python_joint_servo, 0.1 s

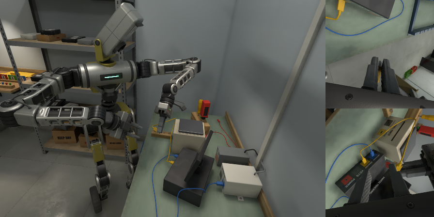R joints 81 42 -88 110 -72 41 -150, 409 20 218, 0 79 -61, -44 55 71, 33. L joints 109 59 -116 128 -107 39 117, 435 120 214, 44 -49 -75, 48 -58 66, 8. Torso joints 417. Base. Camera 1020 -239 697, -75 47 -47, 51 86 5
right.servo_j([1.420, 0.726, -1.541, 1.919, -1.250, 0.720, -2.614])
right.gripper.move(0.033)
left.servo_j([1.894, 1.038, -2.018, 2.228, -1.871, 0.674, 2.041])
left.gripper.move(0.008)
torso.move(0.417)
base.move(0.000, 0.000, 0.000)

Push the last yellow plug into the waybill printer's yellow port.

right.servo_j([1.411, 0.702, -1.551, 1.907, -1.271, 0.704, -2.601])
left.servo_j([1.789, 0.965, -1.983, 2.242, -2.076, 0.628, 2.218])
left.gripper.move(0.000)
